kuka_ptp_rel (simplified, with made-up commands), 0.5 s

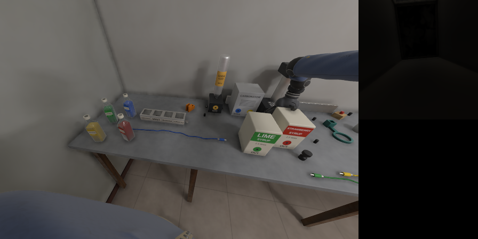R joints 110 8 -133 60 -73 42 32, 954 -127 48, -15 -4 -99, -26 96 0, 62, tips 0 -42 168, 15 45 167, -15 40 169. Torso joints 563. Base. Head 35 40. Camera 129 47 568, 62 44 -65, 58 -81 -1

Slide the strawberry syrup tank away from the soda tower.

PTP_REL {A1 0.82, A2 2.63, A3 1.56, A4 4.70, A5 0.27, A6 -2.40, A7 2.02}
GRIP(62.7)
SET_index({index_x 0.0, index_y -4.3, index_z 2.3})
